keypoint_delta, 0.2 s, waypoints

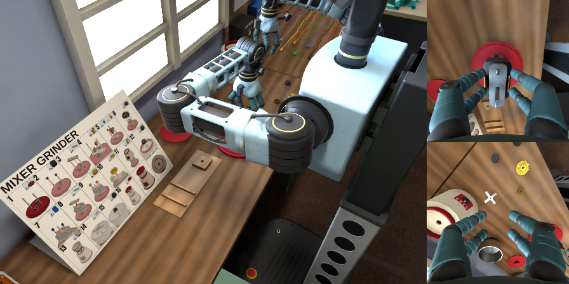R 195 612 1123, 0 100 0, 36 0 -93, 36, tips 19 -26 131, 19 26 131, -19 26 131, -19 -26 131. L 105 682 836, 1 100 0, 79 -1 -61, 40, tips 19 28 131, 19 -28 131, -19 -28 131, -19 28 131. Base. Camera 815, 0 70 71, 100 0 0

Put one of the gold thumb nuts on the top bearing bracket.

R489519478491500501508500499t500500500i500500500m500500500r500500500 L478467481507499502493499499t500502500i500498500m500499500r500502500 B500500500
